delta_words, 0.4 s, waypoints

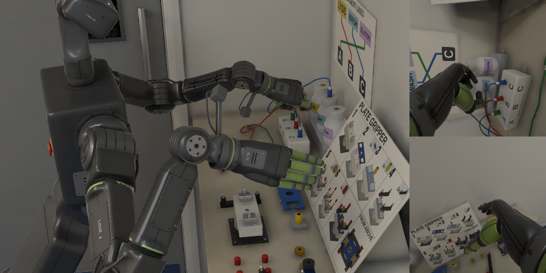R 128 623 1085, 50 54 68, 83 -5 -56, 96, tips 15 -12 123, 21 106 124, 4 106 125, -13 107 122, -28 104 102. L 227 828 1742, 36 73 58, -89 9 44, 11, tips 17 -28 106, 18 -66 108, 6 -43 74, -10 -40 66, -22 -39 60. Base. Camera 967, -3 46 89, 100 6 0

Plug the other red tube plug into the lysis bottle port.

R right 0 tipaway 0 L left 105 down 46 near 42 tipnear 22 tipleft 14 close 1t500500500i500499500m500500500r500500499l500500500 B500500500
